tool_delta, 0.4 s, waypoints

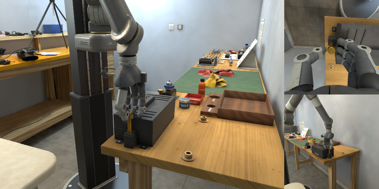R -47 309 746, 0 100 0, 40 0 92, 31, tips 0 -28 176, 30 26 178, 0 26 178, -30 26 178. Base. Camera 440, 0 30 95, 100 0 0

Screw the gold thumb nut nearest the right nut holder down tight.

R501500500500500503487t500506500i500492500m500492500r500494500 B500500500
